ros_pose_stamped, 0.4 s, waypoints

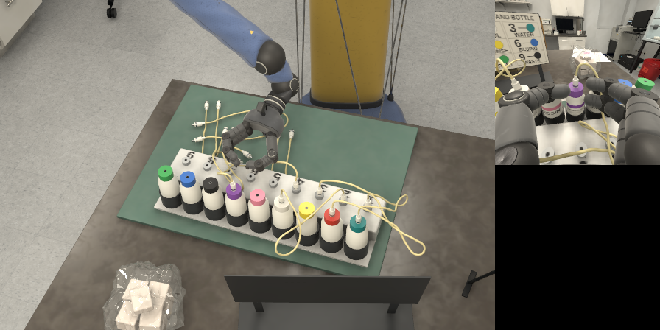R 1004 -283 189, 89 -38 -23, -40 -91 -4, 22, tips 0 -23 158, 15 22 160, -15 22 160. Base. Camera 2120 -37 1548, -63 -13 -77, -10 99 -8
pose: {position: {x: 1.0035, y: -0.2829, z: 0.1888}, orientation: {x: 0.766, y: -0.173, z: 0.609, w: 0.114}}
gripper: {position: 0.0224}
thumb: {thumb_x: 0.0000, thumb_y: -0.0229, thumb_z: 0.1584}
index: {index_x: 0.0152, index_y: 0.0220, index_z: 0.1597}
middle: {middle_x: -0.0152, middle_y: 0.0220, middle_z: 0.1600}
base: {forward: 0.0000, left: 0.0000, turn_left: 0.000}

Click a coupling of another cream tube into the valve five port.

pose: {position: {x: 0.9081, y: -0.2646, z: 0.2076}, orientation: {x: 0.872, y: -0.099, z: 0.478, w: -0.044}}
gripper: {position: 0.0226}
thumb: {thumb_x: 0.0000, thumb_y: -0.0228, thumb_z: 0.1584}
index: {index_x: 0.0152, index_y: 0.0219, index_z: 0.1598}
middle: {middle_x: -0.0152, middle_y: 0.0225, middle_z: 0.1597}
base: {forward: 0.0001, left: 0.0000, turn_left: 0.001}
